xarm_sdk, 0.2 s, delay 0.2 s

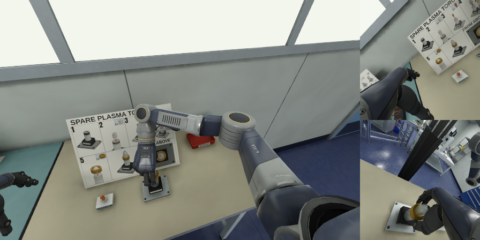R 431 -3 107, 0 1 -100, -96 27 0, 39, tips 14 19 125, 24 74 125, 6 73 125, -11 43 56, -22 42 51. L 378 334 212, 0 0 -100, -100 0 0, 96, tips 15 12 123, 21 -106 124, 4 -106 125, -13 -107 122, -28 -104 102. Base. Camera 116 -21 616, 75 -21 -63, -27 -96 0
right.set_servo_cartesian([430.7, -3.3, 106.9, 179.8, 0.5, -105.5])
right.set_gripper_position(347)
right.move_thumb(13.6, 19.1, 124.6)
right.move_index(24.0, 73.6, 125.1)
right.move_middle(5.6, 72.9, 125.4)
right.move_ring(-10.5, 42.9, 55.7)
right.move_little(-22.0, 41.9, 51.1)
left.set_servo_cartesian([378.0, 334.3, 212.1, 179.9, -0.1, -90.0])
left.set_gripper_position(850)
left.move_thumb(15.1, 12.0, 123.1)
left.move_index(21.1, -105.7, 124.2)
left.move_middle(4.0, -106.2, 125.3)
left.move_ring(-12.5, -106.9, 121.5)
left.move_little(-28.1, -104.4, 102.2)
base.move(0.0, 0.0, 0.0)

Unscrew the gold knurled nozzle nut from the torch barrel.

right.set_servo_cartesian([431.1, -4.4, 106.8, 179.7, 0.3, -144.1])
right.set_gripper_position(400)
right.move_thumb(14.7, 16.5, 124.6)
right.move_index(24.1, 76.2, 125.1)
right.move_middle(5.6, 77.0, 125.3)
right.move_ring(-10.6, 43.0, 57.0)
right.move_little(-21.3, 41.0, 51.9)
left.set_servo_cartesian([378.2, 334.0, 211.9, 179.9, 0.0, -90.0])
base.move(-0.1, 0.1, 0.0)
